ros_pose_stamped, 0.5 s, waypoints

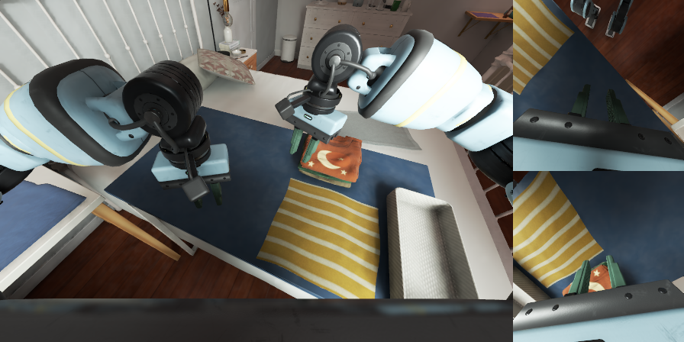R 511 -108 928, -7 9 -99, 73 69 1, 30. L 386 99 917, -10 -3 -99, -16 99 -2, 30. Base. Head 0 52. Camera 212 0 1232, 62 0 -78, 0 -100 0
right_pose: {position: {x: 0.5111, y: -0.1084, z: 0.9281}, orientation: {x: -0.396, y: -0.917, z: -0.027, w: 0.047}}
right_gripper: {position: 0.0300}
left_pose: {position: {x: 0.3858, y: 0.0994, z: 0.9173}, orientation: {x: 0.079, y: -0.995, z: 0.012, w: 0.054}}
left_gripper: {position: 0.0301}
base: {forward: 0.0000, left: 0.0000, turn_left: 0.000}
head: {pan: 0.000, tilt: 0.899}

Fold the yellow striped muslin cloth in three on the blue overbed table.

right_pose: {position: {x: 0.5016, y: -0.1083, z: 0.8789}, orientation: {x: -0.241, y: -0.970, z: 0.018, w: -0.024}}
left_pose: {position: {x: 0.3274, y: 0.0125, z: 0.8663}, orientation: {x: -0.175, y: -0.985, z: 0.007, w: 0.003}}
base: {forward: 0.0002, left: -0.0002, turn_left: 0.000}
